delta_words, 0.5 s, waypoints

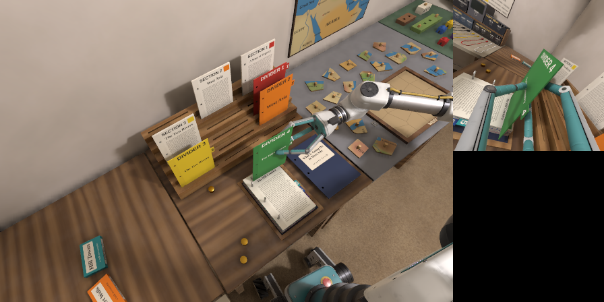R 102 680 435, -89 18 -41, -42 -4 90, 8, tips 0 -10 200, 9 5 200, -9 5 200. Base. Camera 1607, -7 84 54, 100 9 0

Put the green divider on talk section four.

R right 3 down 20 away 1 tipnear 5 ccw 1 tipleft 9 close 8t500502499i493496499m503499499 B500500500
